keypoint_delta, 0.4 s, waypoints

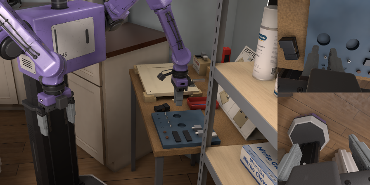R -258 568 915, 0 100 0, -68 0 -74, 94. L 179 675 1290, 0 100 1, 15 0 -99, 21. Base. Camera 1548, 0 44 90, 100 -1 0

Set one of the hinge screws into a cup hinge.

R500500500500500500500500500 L464516416498501498498501498 B500500500
